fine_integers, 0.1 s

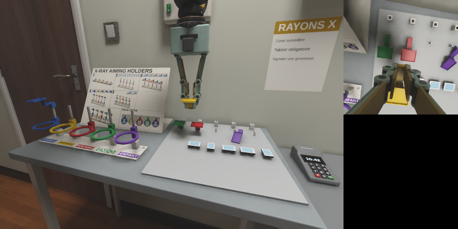R 689 -291 150, 2 -2 -100, 4 -100 2, 15. Camera 135 -400 284, 90 30 -31, 31 -95 -1
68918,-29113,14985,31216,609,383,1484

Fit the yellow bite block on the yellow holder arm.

67176,-24158,16563,31449,746,220,15
